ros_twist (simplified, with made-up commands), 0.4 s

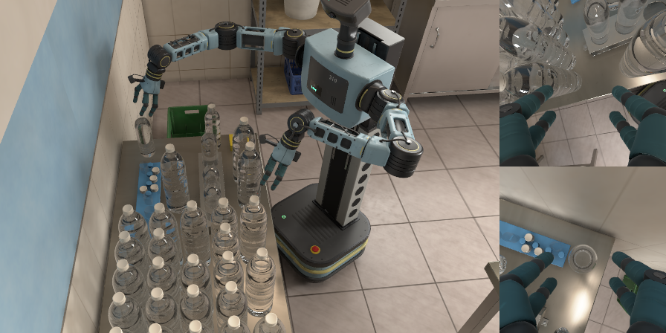R 643 -448 253, 42 -7 -90, -17 -99 0, 70, tips 19 -43 131, 19 43 131, -19 43 131, -19 -43 131. L 486 160 294, 41 -7 -91, -70 -66 -27, 71, tips 19 43 131, 19 -44 131, -19 -44 131, -19 44 131. Base. Camera 1128 911 1371, -41 -56 -72, -81 58 1

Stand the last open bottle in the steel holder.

right_twist: {linear: {x: 0.030, y: -0.005, z: -0.092}, angular: {x: 0.01, y: 0.01, z: -0.01}}
right_gripper: {position: 0.070}
right_thumb: {thumb_x: 0.000, thumb_y: 0.000, thumb_z: 0.000}
right_index: {index_x: 0.000, index_y: 0.000, index_z: 0.000}
right_middle: {middle_x: 0.000, middle_y: 0.000, middle_z: 0.000}
right_ring: {ring_x: 0.000, ring_y: 0.000, ring_z: 0.000}
left_twist: {linear: {x: 0.000, y: 0.000, z: 0.000}, angular: {x: 0.00, y: 0.00, z: 0.00}}
left_gripper: {position: 0.070}
left_thumb: {thumb_x: 0.000, thumb_y: 0.000, thumb_z: 0.000}
left_index: {index_x: 0.000, index_y: 0.000, index_z: 0.000}
left_middle: {middle_x: 0.000, middle_y: 0.000, middle_z: 0.000}
left_ring: {ring_x: 0.000, ring_y: 0.000, ring_z: 0.000}
cmd_vel: {linear: {x: 0.000, y: 0.000}, angular: {z: 0.000}}
